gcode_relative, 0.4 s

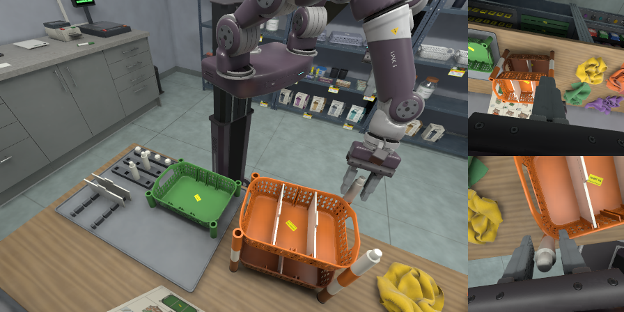R 542 -204 263, 12 -28 -95, -92 -40 0, 38. L 417 -4 427, 13 -34 -93, 93 36 0, 0. Base. Camera 567 -671 680, -52 51 -68, 67 74 5

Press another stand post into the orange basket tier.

T1 G91 G1 X-1.0 Y-0.1 Z20.6
T2 G91 G1 X-0.4 Y0.0 Z0.1
